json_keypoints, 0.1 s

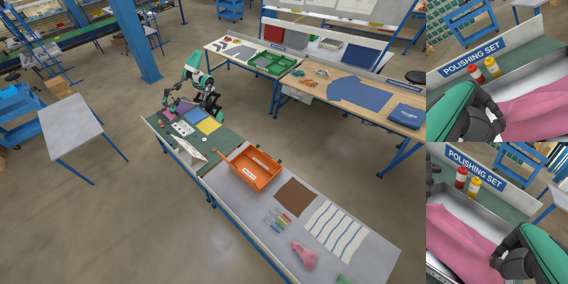R 610 -122 79, 6 18 -98, 100 4 7, 0, tips 15 45 124, 16 56 127, 6 45 63, -10 43 56, -22 42 51. L 633 64 81, 7 -22 -97, -100 -2 -7, 0, tips 16 -39 123, 16 -54 124, 7 -45 63, -11 -43 56, -22 -42 51. Base. Camera 1342 1902 1656, -36 -52 -78, -72 68 -12
{"right": {"points": [603.2, -143.4, 196.7, 600.2, -122.2, 78.2, 620.2, -121.3, 79.5], "thumb": [15.5, 44.7, 123.8], "index": [15.8, 56.5, 126.8], "middle": [6.2, 44.9, 62.8], "ring": [-10.1, 42.8, 55.7], "little": [-21.8, 41.8, 50.9]}, "left": {"points": [624.5, 90.8, 197.5, 622.7, 64.1, 80.1, 642.7, 64.5, 81.4], "thumb": [15.9, -38.7, 123.0], "index": [16.5, -54.2, 123.8], "middle": [6.6, -44.9, 62.5], "ring": [-10.5, -43.2, 55.8], "little": [-22.1, -42.2, 51.3]}, "base": [0.0, 0.0, 0.000]}

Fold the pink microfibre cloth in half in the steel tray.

{"right": {"points": [615.3, -143.3, 188.6, 611.2, -122.1, 70.2, 631.2, -121.3, 71.3], "thumb": [21.2, 84.3, 98.5], "index": [25.7, 10.2, 97.1], "middle": [6.1, 44.9, 62.7], "ring": [-10.2, 43.0, 55.3], "little": [-21.1, 41.0, 51.2]}, "left": {"points": [636.3, 90.9, 189.0, 633.8, 64.2, 71.6, 653.8, 64.7, 72.8], "thumb": [17.2, -51.0, 118.5], "index": [18.5, -42.2, 118.8], "middle": [6.6, -45.0, 62.8], "ring": [-10.7, -43.5, 55.4], "little": [-21.7, -42.2, 51.3]}}
